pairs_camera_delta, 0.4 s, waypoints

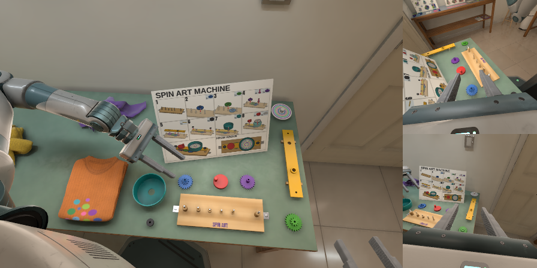R 342 244 485, -7 -60 79, 100 -6 4, 69. L -82 102 715, 74 58 35, -40 79 -46, 58. Base. Camera 832, -2 -51 -86

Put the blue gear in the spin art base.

R: position x=-11 y=+30 z=+137 rotation rx=-9.5 ry=-2.1 rz=-7.4 grip=-11 | L: position x=+0 y=+43 z=+81 rotation rx=+0.6 ry=-5.7 rz=-8.5 | base forward=+0 left=+0 turn_left=+0.0
